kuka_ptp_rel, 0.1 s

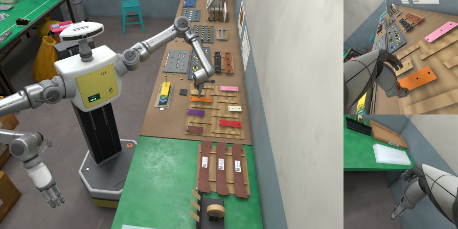R joints 7 97 -10 135 62 -59 56, 518 -427 190, 0 0 -100, 100 0 0, 104, tips 9 -10 133, 25 112 135, 7 113 135, -11 113 131. L joints 62 108 -92 108 -98 89 -26, 301 614 71, 0 -1 -100, 76 -65 0, 66, tips 12 -10 133, 26 -91 135, 7 -91 135, -11 -44 72. Torso joints 657. Base. Camera 1272 -376 1139, -58 45 -68, 62 78 -2

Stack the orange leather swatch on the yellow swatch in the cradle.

R: PTP_REL {A1 -0.19, A2 0.09, A3 0.15, A4 0.03, A5 0.00, A6 0.10, A7 0.04}
L: PTP_REL {A1 -0.85, A2 -0.97, A3 -0.36, A4 -0.59, A5 -0.87, A6 -1.36, A7 -0.05}
